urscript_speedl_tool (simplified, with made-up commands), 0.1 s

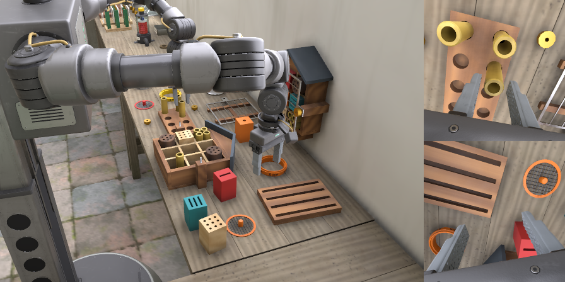R 153 638 875, 0 100 0, -73 0 -68, 74. L -120 699 1385, -1 100 0, 94 1 34, 36. Base. Camera 1585, 0 54 84, 100 0 0

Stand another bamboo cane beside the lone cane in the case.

right: speedl(in_tool([0.000, 0.000, 0.000, 0.00, 0.00, 0.00]), a=5)
right: rq_move(83)
left: speedl(in_tool([0.000, 0.000, 0.000, 0.00, 0.00, 0.00]), a=5)
left: rq_move(171)
set_base([0.000, 0.000, 0.00])
